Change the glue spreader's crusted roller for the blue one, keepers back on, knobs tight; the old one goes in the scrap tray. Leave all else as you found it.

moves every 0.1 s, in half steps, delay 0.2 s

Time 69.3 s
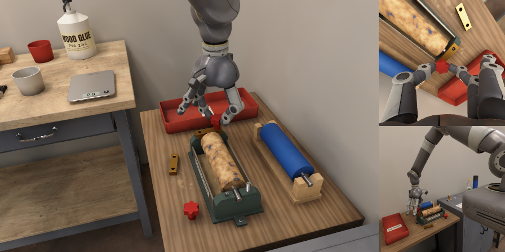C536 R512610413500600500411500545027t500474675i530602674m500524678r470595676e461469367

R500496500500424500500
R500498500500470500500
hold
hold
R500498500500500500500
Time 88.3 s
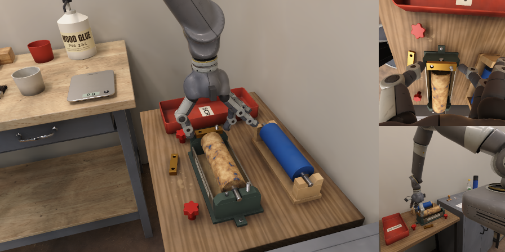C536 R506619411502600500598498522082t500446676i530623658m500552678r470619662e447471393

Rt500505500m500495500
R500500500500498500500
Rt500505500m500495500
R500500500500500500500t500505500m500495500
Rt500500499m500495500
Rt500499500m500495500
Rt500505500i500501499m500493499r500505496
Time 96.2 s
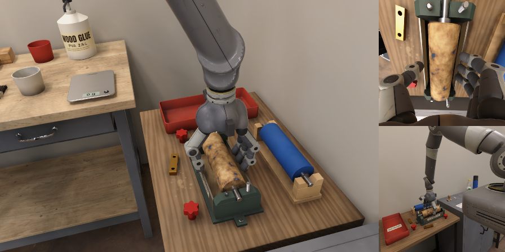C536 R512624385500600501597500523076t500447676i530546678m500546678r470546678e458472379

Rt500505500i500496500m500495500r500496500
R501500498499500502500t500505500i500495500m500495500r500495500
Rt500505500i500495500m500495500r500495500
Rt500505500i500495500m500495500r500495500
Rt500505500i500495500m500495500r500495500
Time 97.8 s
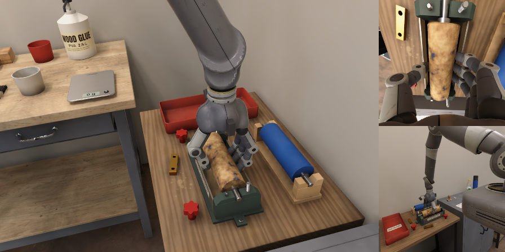C536 R512622384499600500597500523052t500460675i530535678m500535678r470535678e457470378

R500428525500484500500
R498436547500472500500
R495456578500454500500e474490525
R494478603500440500500e483508534
R494492616500434500500e495518534
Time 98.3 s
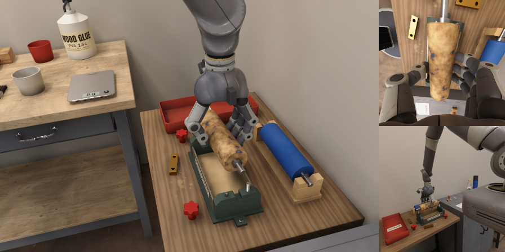C536 R512605392500600500593500538052t500460675i530535678m500535678r470535678e448461380

R494496616500432500500
R493494613500432500500
R493496613500434500500
R492496615501434498500
R493496613503434499500
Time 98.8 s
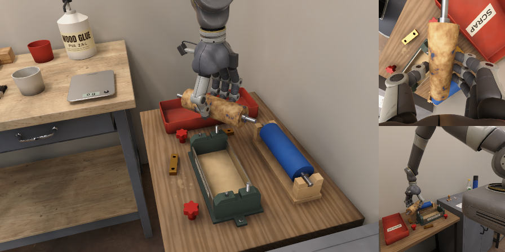C536 R510604423499600499551501586052t500460675i530535678m500535678r470535678e448468389

R494498612502434501500
R494504607500436500500
R493526588501448498500
R495546566503462499500
R497550533503478499500
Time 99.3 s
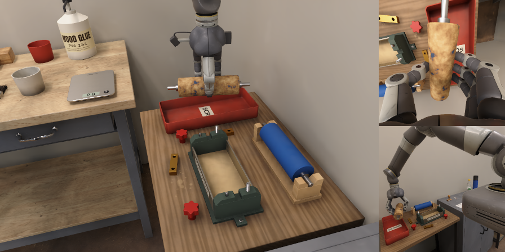C536 R508606454500600499491501600052t500460675i530535678m500535678r470535678e450482399

R501538510
R501518498
hold
R499494497500500500500
hold
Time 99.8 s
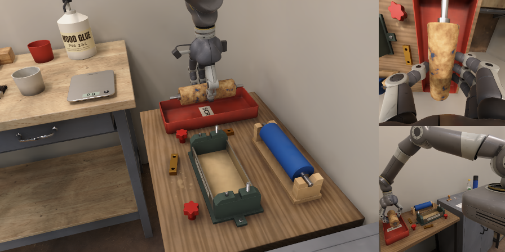C536 R508617461500600500477500597052t500460675i530535678m500535678r470535678e452490402

R500496500
hold
R498498499
R499518497
R500542500
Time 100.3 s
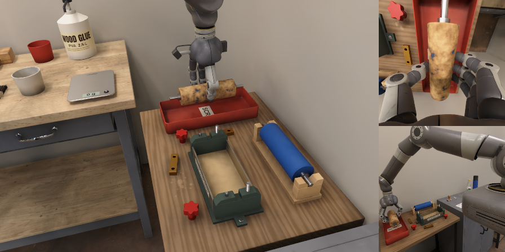C536 R508617461500600500477500597052t500460675i530535678m500535678r470535678e452491402

R500552500
R500548500
R498534499
R499522497
hold
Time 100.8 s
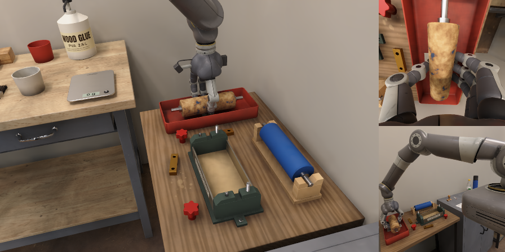C536 R508630461500600499477500597052t500460676i530535678m500535678r470535678e455500405

R500498500
hold
hold
R500496500
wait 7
Rt500527492i500483496m500485497
R499502497t500513497i500492498m500493498r500492498
R499502497500498500500t500499500i500500501m500501500r500501500
Rt500498500i500502500m500502500r500502500
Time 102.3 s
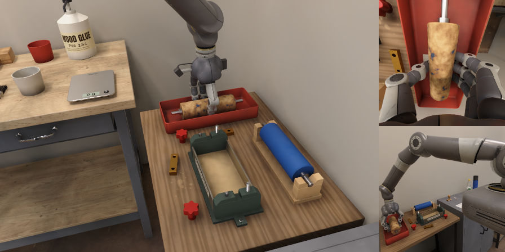C536 R508632461500600500477500597052t500460675i530535678m500535678r470535678e455501405

R498504499500500500500t500498500i500503500m500503500r500503500
Rt500497500i500504500m500503500r500504500
R500498500t500495500i500507500m500507500r500507500
R500476500t500497500m500507500r500507500
R500450500i500503499m500505500r500507500
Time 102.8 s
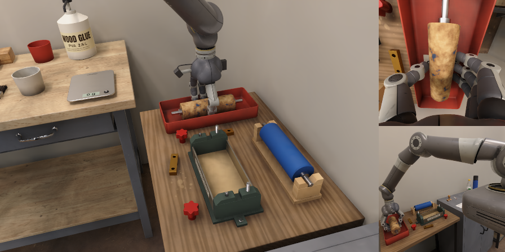C536 R508632461500600500476500597060t500456676i530540679m500540678r470539678e455501405

R501428498m500501500r500502500
R505418491500504500500
R517424475500518500500r500499500
R532440452499532502500r500499500
R549466427499548502500
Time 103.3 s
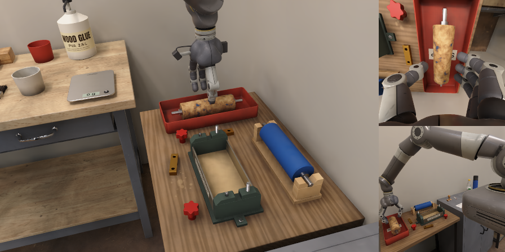C536 R509614459501600500482500598066t500455675i530543678m500544678r470545678e452488401

R561486413500560500500
R566498404500564500500
R566500404499566502500
R565502402499566502500
R565500402500564500500
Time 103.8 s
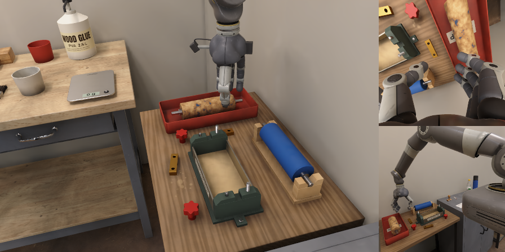C536 R526609435500600500537500593066t500455675i530543678m500544678r470544678e457483391

R567498403501564498500
R566498404500566500500
R565500406500564500500
R562502408500560500500
R552504421498552499500
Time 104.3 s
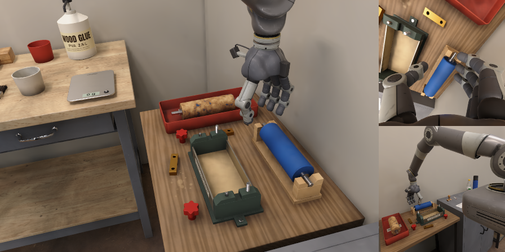C536 R544609408500600500585500553066t500455675i530543678m500544678r470544678e465486382

R542508439498540499500
R524516466500524500500
R512518484501510498500
R503512495
R500502500498500499500
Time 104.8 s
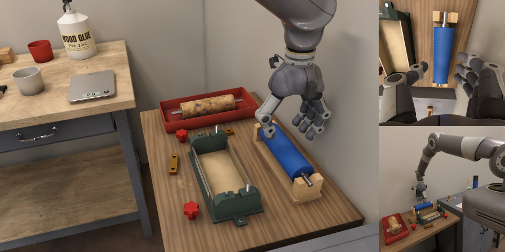C536 R554612394500600500597500523066t500455675i530543678m500544678r470544678e470493377

hold
R500500500500500500500
R500504500t500498500i500502500m500502500r500501500
R500518500
R500534500
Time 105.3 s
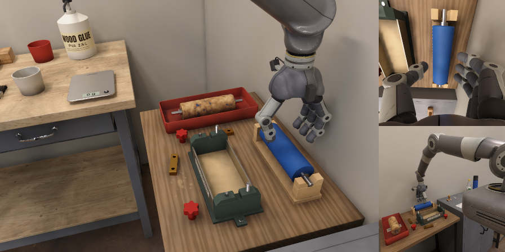C536 R554613394500600500597500523066t500454675i530543678m500544678r470544678e470493377

R500548500r500501500
R500550500
R498544499
R500530500e505524507
R500516500
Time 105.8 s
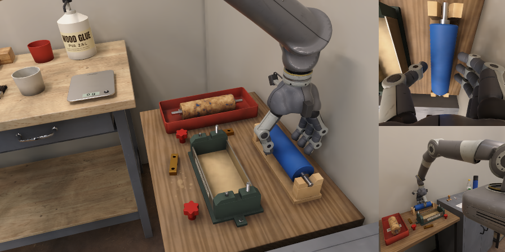C536 R554624394500600500597500523069t500453675i530545678m500545678r470545678e473501377

hold
hold
hold
Rt500505500i500495500m500495500r500495500
hold
Rm500495500r500495500
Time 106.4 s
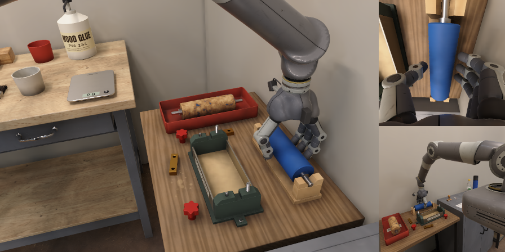C536 R554626394500600500597500523069t500453675i530545678m500545678r470545678e473503378

Rt500505500i500495500m500495500r500495500
Rt500505500i500495500m500495500r500495500
Rm500495500r500495500
Rt500499500i500500501m500495500r500495500
Rt500505499i500498499m500497499r500497499
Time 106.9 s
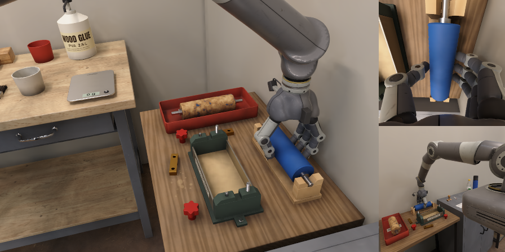C536 R554626394500600500597500523055t500459676i530538678m500537678r470537678e473503378

Rt500517496i500492498m500493498r500492498
Rt500528492i500486497m500487497r500487497
R500496500t500529491i500486497m500486497r500486497
R500478500t500529491i500484497m500484496r500484496
R500456500
R498430499
R488416498
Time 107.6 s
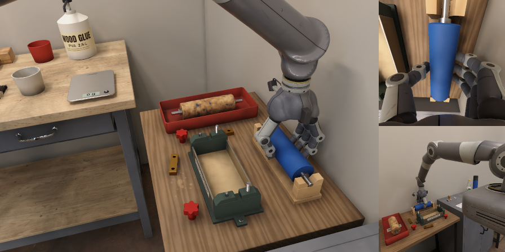C536 R554624394500600500597500523052t500462675i530537678m500536678r470536678e472500378

R461420492
R433434485
R409460478
R396482477
R391498477
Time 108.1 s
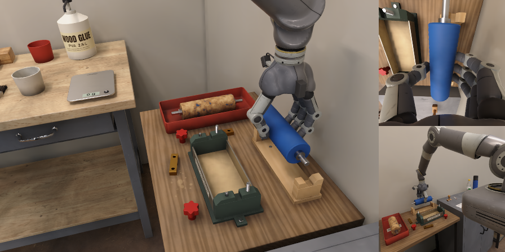C536 R543606391501600500597499523051t500462675i530536678m500536678r470536678e462477377

R396504477
R408522480
R428540484
R459546491
R484540496
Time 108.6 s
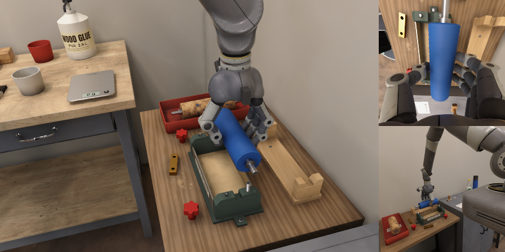C536 R516610385501600500597499523051t500462675i530536678m500536678r470536678e453464376

R497520498
hold
hold
hold
hold
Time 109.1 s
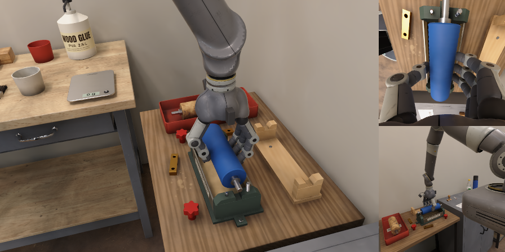C536 R512617385500600500597500523051t500462675i530536678m500536678r470536678e455467377

hold
R500496500
R500498500
R498502499
R498504499
R500506500
R500506500
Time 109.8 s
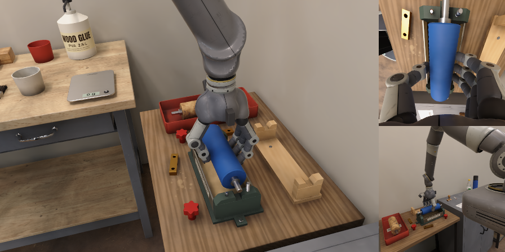C536 R512619385500600500597500523051t500462675i530536678m500536678r470536678e456468377

R500506500
R498506499
R498506499
R498506499
R501506498
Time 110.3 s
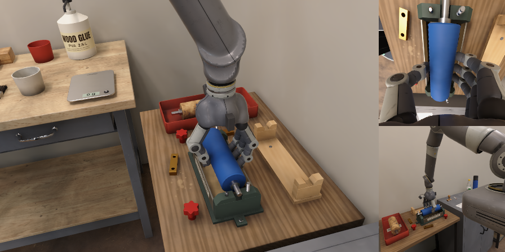C536 R512622385500600500597500523051t500462675i530536678m500536678r470536678e458470377

R501506498
R500506500
R498508499
R498504499
R498496499
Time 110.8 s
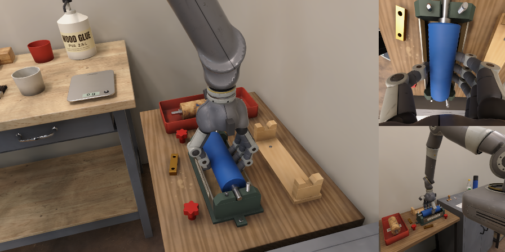C536 R512625385500600500597500523051t500462675i530536678m500536678r470536678e459472377

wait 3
R500496500
hold
R500500500t500523494i500488498m500487498r500487498
Rt500509498i500495499m500495499r500495499
Rt500499500i500501500m500501500r500501500
